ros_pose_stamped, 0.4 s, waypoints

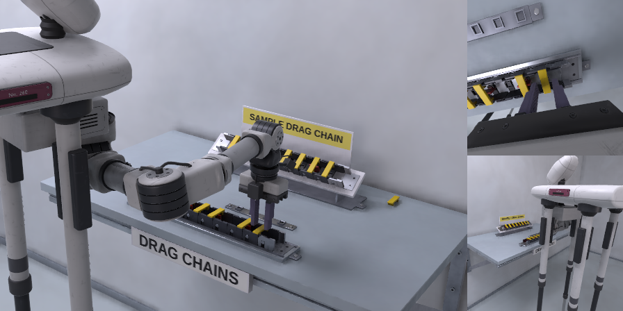R 546 -280 914, -1 -1 -100, 21 -98 0, 28. Base. Camera -524 -1319 1674, 63 68 -37, 74 -67 4
pose: {position: {x: 0.5460, y: -0.2799, z: 0.9138}, orientation: {x: 0.995, y: 0.104, z: -0.006, w: 0.003}}
gripper: {position: 0.0278}
base: {forward: 0.0000, left: 0.0000, turn_left: 0.000}

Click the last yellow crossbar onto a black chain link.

pose: {position: {x: 0.5460, y: -0.2800, z: 0.9245}, orientation: {x: 0.995, y: 0.103, z: -0.007, w: 0.004}}
base: {forward: -0.0003, left: -0.0003, turn_left: 0.000}
